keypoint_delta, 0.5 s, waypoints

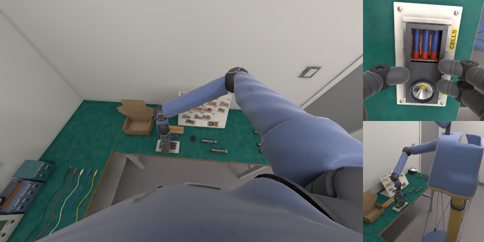R -112 892 394, 1 100 0, -8 0 -100, 37, tips 0 -30 159, 15 29 160, -15 30 160. Base. Head -5 55. Camera 934, 0 82 57, 100 0 0

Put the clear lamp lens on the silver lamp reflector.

R496479543500499500499500500t500500501i500500500m500499500 B500500500
